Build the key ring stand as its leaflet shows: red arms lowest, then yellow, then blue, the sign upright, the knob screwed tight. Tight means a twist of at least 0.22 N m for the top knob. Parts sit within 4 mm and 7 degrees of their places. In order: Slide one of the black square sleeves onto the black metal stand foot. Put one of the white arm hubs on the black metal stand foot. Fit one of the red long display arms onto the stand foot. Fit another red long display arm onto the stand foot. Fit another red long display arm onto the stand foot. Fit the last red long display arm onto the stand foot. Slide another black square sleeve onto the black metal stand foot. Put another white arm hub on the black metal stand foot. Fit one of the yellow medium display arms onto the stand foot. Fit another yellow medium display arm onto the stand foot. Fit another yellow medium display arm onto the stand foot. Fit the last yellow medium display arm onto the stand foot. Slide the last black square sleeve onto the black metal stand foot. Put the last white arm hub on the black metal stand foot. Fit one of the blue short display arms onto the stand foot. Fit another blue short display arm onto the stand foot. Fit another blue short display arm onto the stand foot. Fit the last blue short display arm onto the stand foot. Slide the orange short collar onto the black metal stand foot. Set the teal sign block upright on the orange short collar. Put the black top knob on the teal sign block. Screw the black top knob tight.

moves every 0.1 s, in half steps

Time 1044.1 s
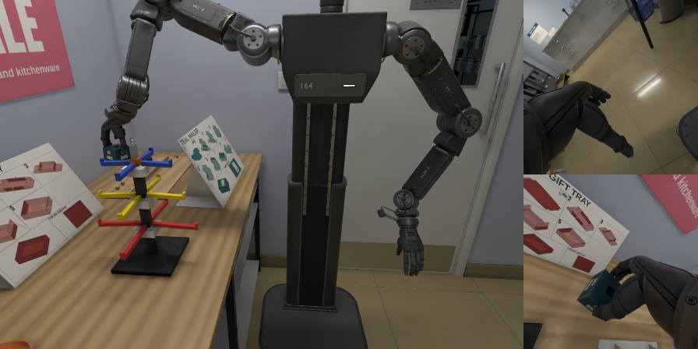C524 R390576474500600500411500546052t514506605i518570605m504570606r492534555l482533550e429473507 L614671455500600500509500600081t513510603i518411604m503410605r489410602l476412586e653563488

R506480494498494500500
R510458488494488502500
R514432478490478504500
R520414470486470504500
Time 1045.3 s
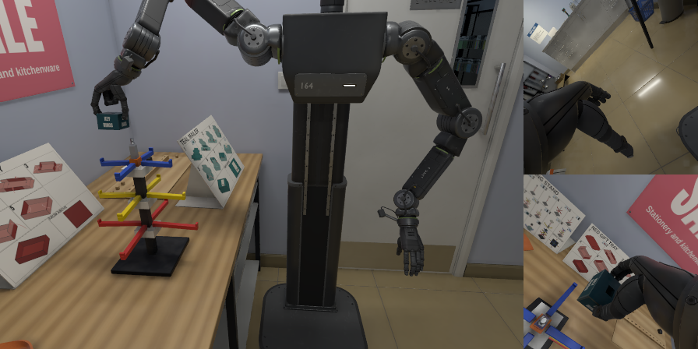C524 R404546450499600496400499505052t514506605i518570605m504570606r492534555l482533550e441457512 L614671455500600500509500600081t513510603i518411604m503410605r489410602l476412586e653563488

R548490434510498496500
R538500448508500498500
R524502468504502498500
hold
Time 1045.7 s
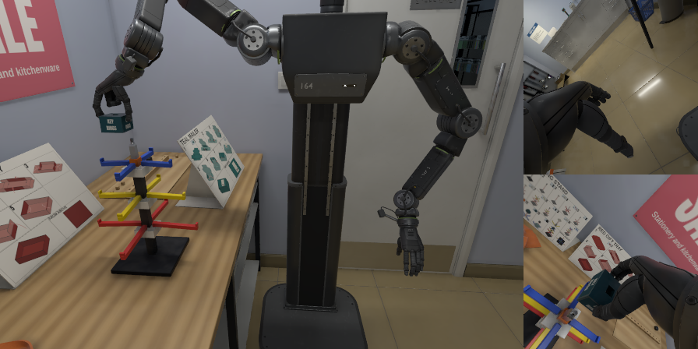C524 R409545442500600500400500506052t514506605i518570605m504570606r492534555l482533550e437460505 L614671455500600500509500600081t513510603i518411604m503410605r489410602l476412586e653563488

hold
R504498500
hold
hold
hold
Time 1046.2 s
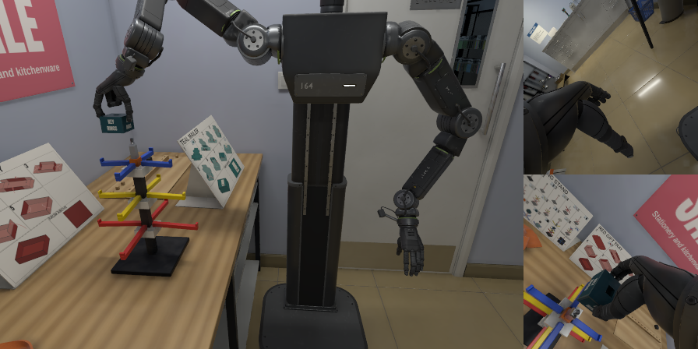C524 R410545442500600500400500506052t514506605i518570605m504570606r492534555l482533550e437460504 L614671455500600500509500600081t513510603i518411604m503410605r489410602l476412586e653563488

hold
hold
R514502496504500500500
R528504490506500500500
R538508484508500500500e498496460
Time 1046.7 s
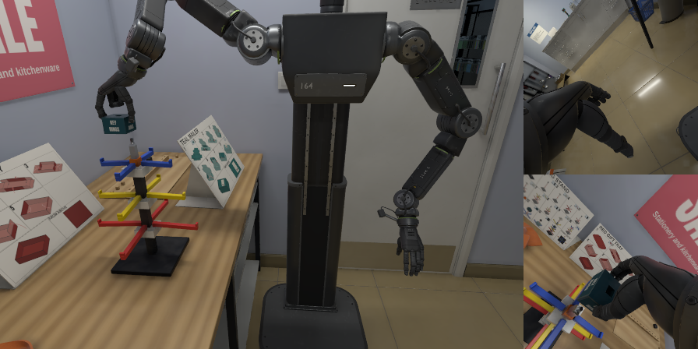C524 R412546441500600502400500506052t514506605i518570605m504570606r492534555l482533550e436460503 L614671455500600500509500600081t513510603i518411604m503410605r489410602l476412586e653563488

R542510482510502498500e504486448
R538514484e508484446
R532520486506502498500e506488450
R520530492e504494452
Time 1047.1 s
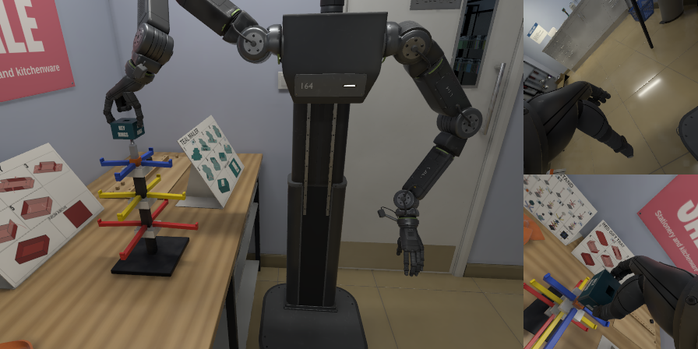C524 R418549438501600506400501507052t514506605i518570605m504570606r492534555l482533550e437458495 L614671455500600500509500600081t513510603i518411604m503410605r489410602l476412586e653563488

R510538496e496504460
R504542500
R502538502
R502526502
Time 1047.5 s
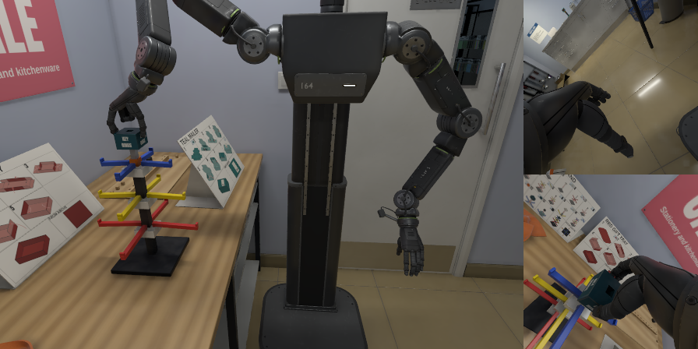C524 R418555438502600507400501507052t514506605i518570605m504570606r492534555l482533550e435460489 L614671455500600500509500600081t513510603i518411604m503410605r489410602l476412586e653563488

hold
hold
hold
hold
R502508502500504500500
